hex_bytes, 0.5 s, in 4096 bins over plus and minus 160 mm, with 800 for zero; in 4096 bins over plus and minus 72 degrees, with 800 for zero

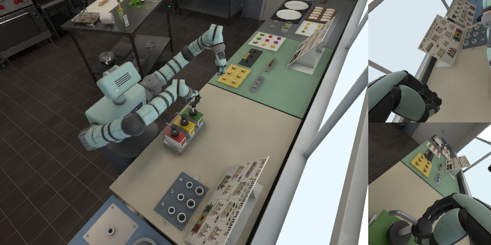R -1 807 807, 0 100 -2, 78 1 63, 25, tips 13 20 104, 20 58 105, 6 58 105. L 146 673 882, 0 100 0, -38 0 93, 0, tips 14 -35 102, 21 -38 104, 6 -37 103. Base. Camera 1019, -5 77 64, 100 7 0

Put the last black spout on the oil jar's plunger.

8518107DA8037FF805DFF8008008008008008008008008008027FC800800800800FFF7EC90886582A77583B80E783841800800800
